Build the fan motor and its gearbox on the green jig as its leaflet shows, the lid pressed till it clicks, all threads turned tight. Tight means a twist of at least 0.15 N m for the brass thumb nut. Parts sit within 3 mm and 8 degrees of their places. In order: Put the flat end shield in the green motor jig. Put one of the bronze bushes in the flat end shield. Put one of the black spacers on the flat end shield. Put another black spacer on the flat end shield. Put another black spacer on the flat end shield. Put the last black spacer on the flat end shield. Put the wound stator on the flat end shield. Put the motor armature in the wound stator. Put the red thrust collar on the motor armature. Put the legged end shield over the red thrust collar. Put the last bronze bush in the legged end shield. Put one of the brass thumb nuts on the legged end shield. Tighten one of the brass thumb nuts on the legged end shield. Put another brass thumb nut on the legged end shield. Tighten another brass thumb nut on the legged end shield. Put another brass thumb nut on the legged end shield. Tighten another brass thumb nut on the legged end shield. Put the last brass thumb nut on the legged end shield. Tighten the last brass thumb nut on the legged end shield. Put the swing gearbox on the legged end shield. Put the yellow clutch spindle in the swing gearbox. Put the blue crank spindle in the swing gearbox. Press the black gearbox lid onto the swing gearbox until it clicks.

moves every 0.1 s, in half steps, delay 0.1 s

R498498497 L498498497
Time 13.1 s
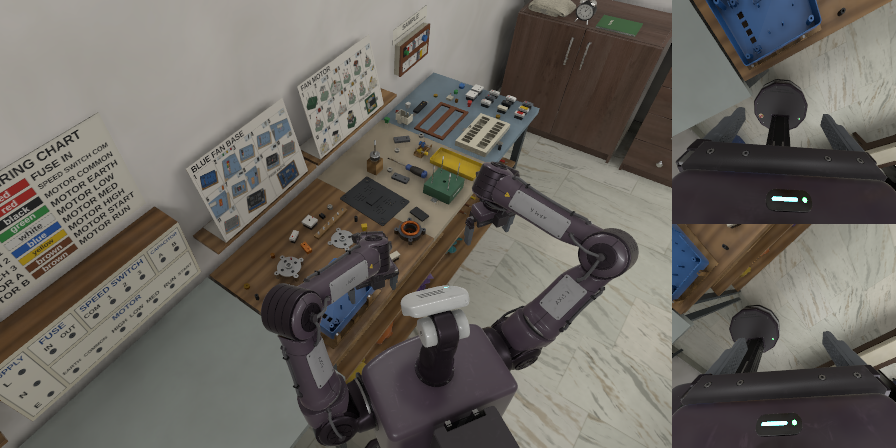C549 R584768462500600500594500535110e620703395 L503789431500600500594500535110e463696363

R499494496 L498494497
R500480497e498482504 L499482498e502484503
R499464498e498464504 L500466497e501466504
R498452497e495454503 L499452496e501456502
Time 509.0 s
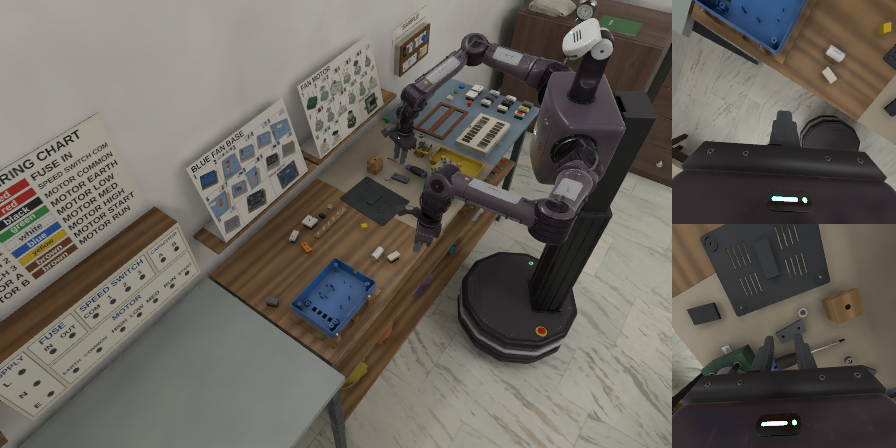C549 R534832616488599493452501588029e605740653 L540805481480598496521508597000e614730442

R468566518499516506500
R486562508501508504500e484536474
R495548503500504503500
R500532500
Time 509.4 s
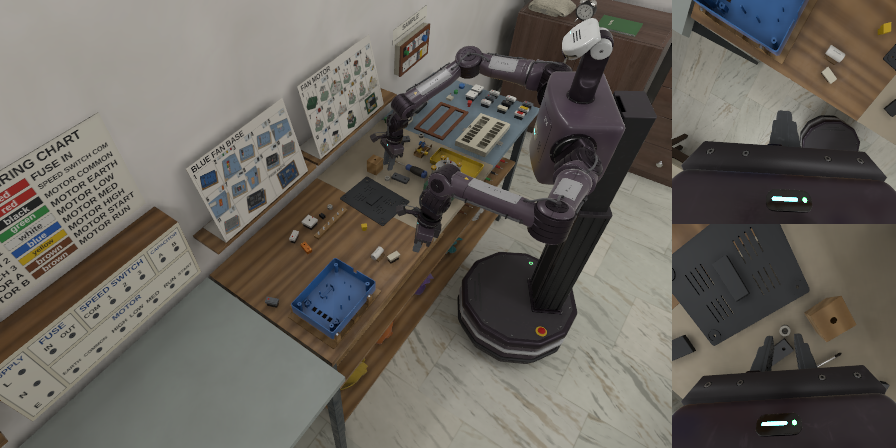C549 R527846619485599493462500592029e603748648 L540805481480598496521508597000e614730442

R503518500
hold
hold
hold
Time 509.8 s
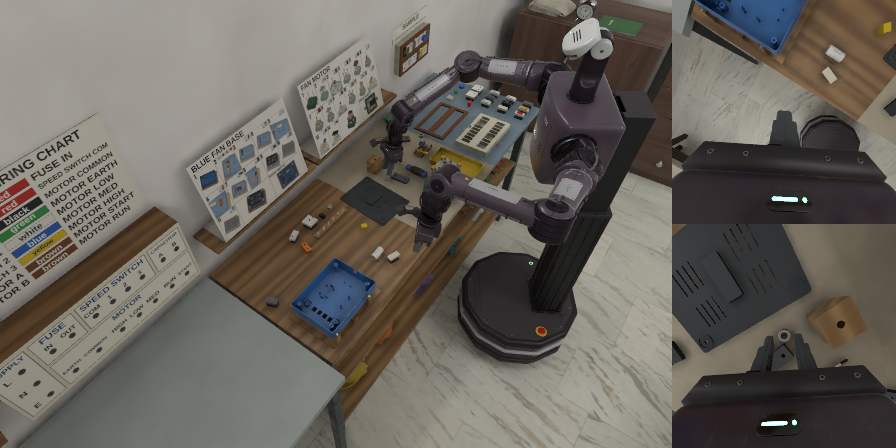C549 R527850619484598493462500593029e603749648 L540805481480598496521508597000e614730442

R504498502
R504500502
R503512500
R503526500
R503536500
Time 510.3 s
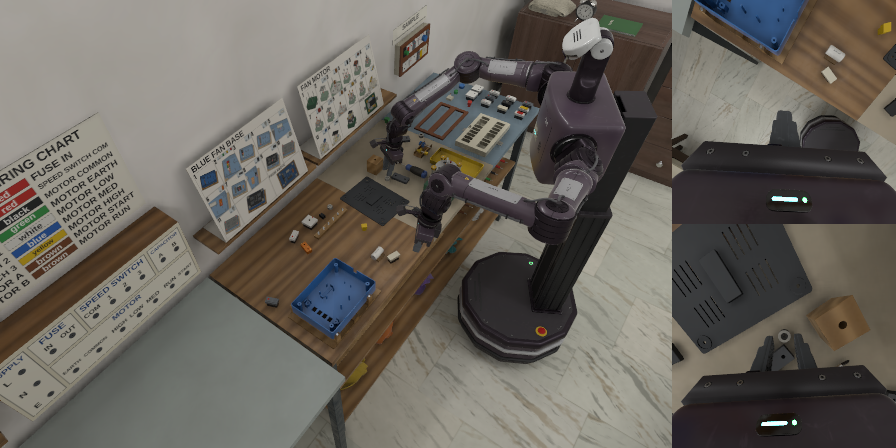C549 R527853619484598493462500593029e602751647 L540805481480598496521508597000e614730442

R503540500501500502500
R503532500
R504522502
hold
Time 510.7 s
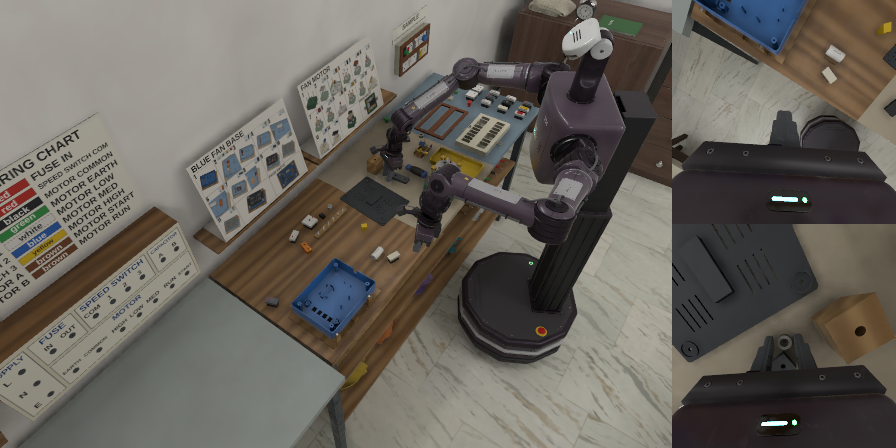C549 R527860619484598494462500593029e602756645 L540805481480598496521508597000e614730442

R504502502
hold
hold
R501498502500500500471
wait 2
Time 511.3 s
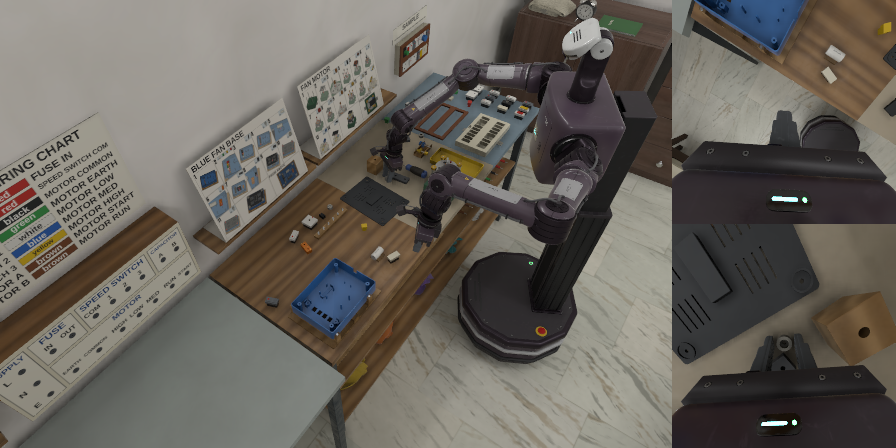C549 R527860619484598494462500593029e602756645 L540805481480598496521508597000e614730442

hold
hold
R504498502
R504490502
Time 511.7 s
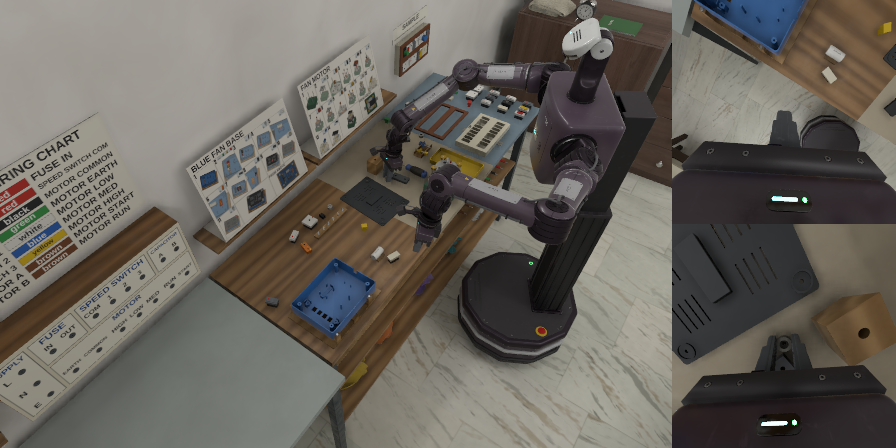C549 R527860619484598494462500593021e602756645 L540805481480598496521508597000e614730442

R504476502
R505468511
R514470530
R519480548
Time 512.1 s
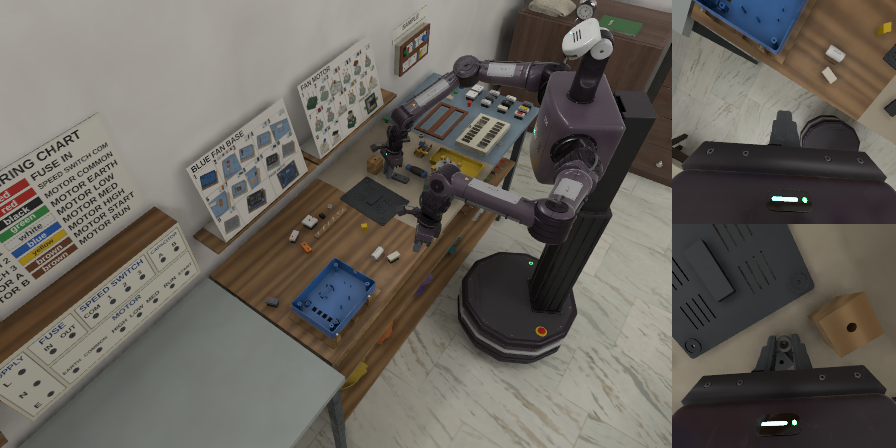C549 R528855622483598494462499593021e603752649 L540805481480598496521508597000e614730442

R522492555e512490531
R518502549e509494520
R513514535
R509522520
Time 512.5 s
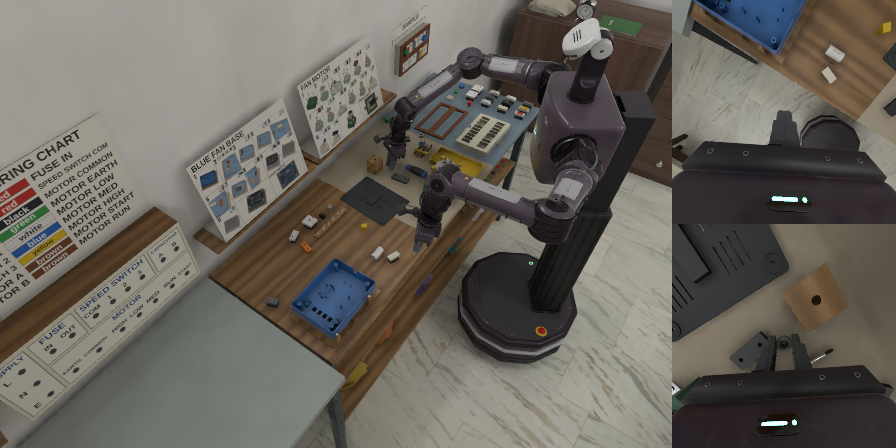C549 R531855631484598494462500593021e607750655 L540805481480598496521508597000e614730442

R507522510
R504518502
R502514499
R503508500
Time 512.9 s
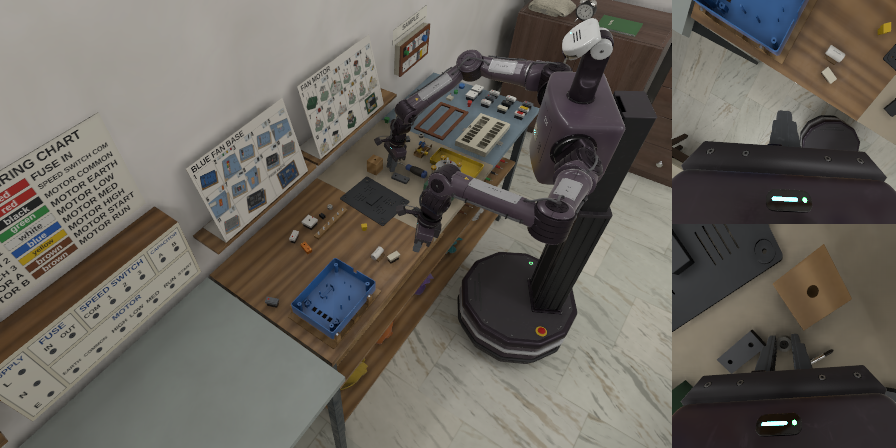C549 R532860633484598494462500593021e607754655 L540805481480598496521508597000e614730442

hold
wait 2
R503498500500500500510
hold
hold
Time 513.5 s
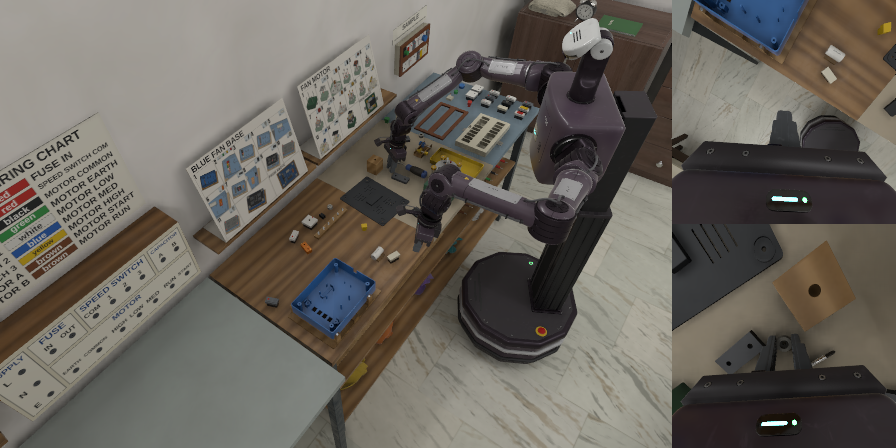C549 R532860633484598494462500593021e607754655 L540805481480598496521508597000e614730442

hold
hold
hold
R503490500
R503476500
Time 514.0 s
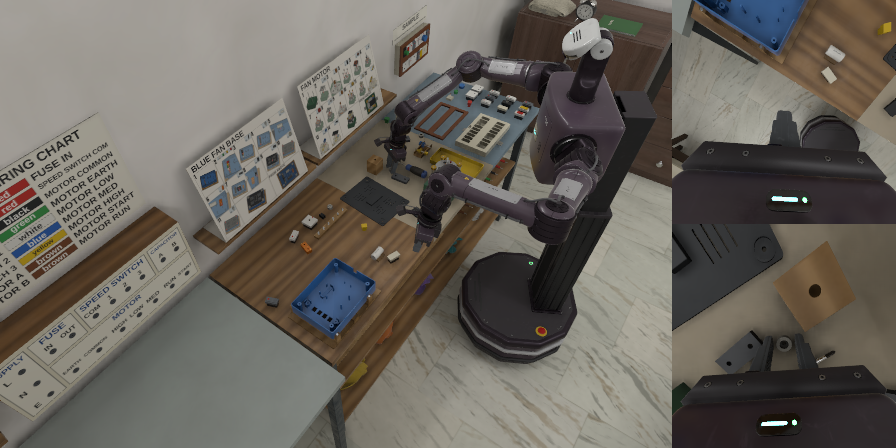C549 R532860633484598494462500593031e607754655 L540805481480598496521508597000e614730442

R504456509500502500500
R512434524500506500500
R521432547500514503500
R532450573498524504500e542470556
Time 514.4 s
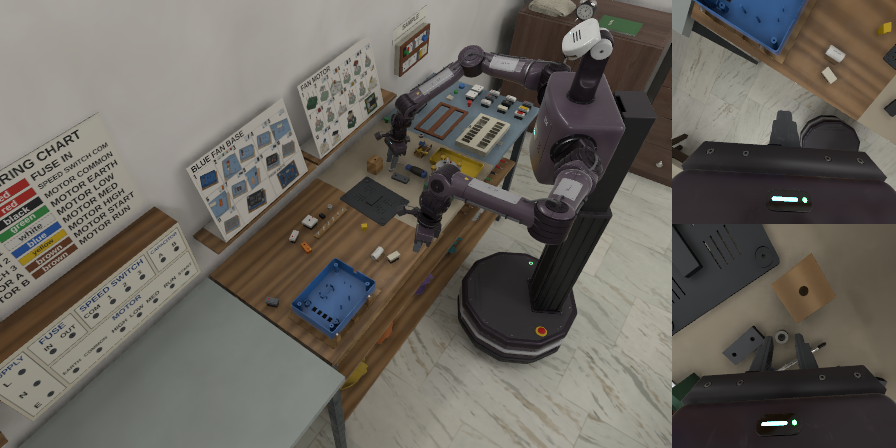C549 R533849636483598494465499594031e612747662 L540805481480598496521508597000e614730442

R538470591498530504500
R536482592498534504500
R535490588498538504500
R536488585499538506500
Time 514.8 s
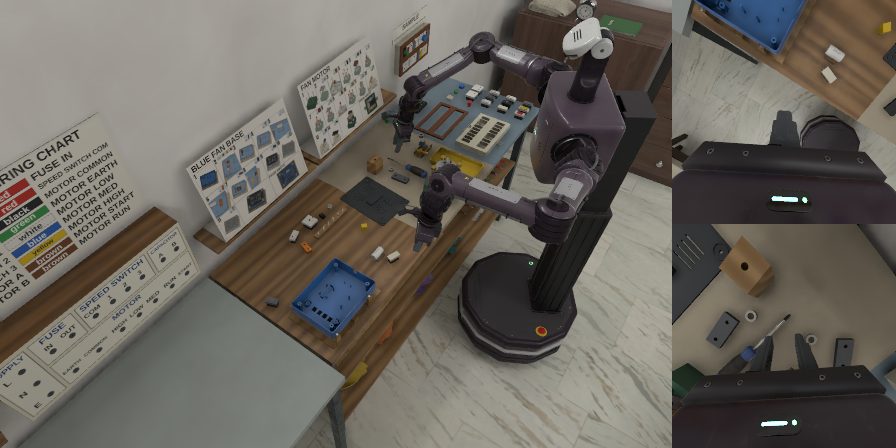C549 R541843655479598498489500599031e624744674 L540805481480598496521508597000e614730442

R536488585500536507500e549496534
R535486588502536506500
R535486588501538504500
R537488587501538504500
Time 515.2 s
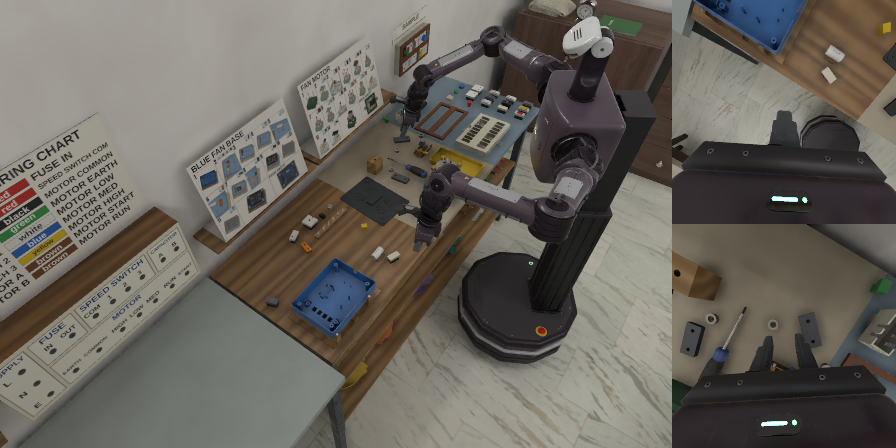C549 R549840674475597505517500599031e636744682 L540805481480598496521508597000e614729442

R537488587502538506500
R537488587502538506500
R534488586503536505500
R531488588503536505500
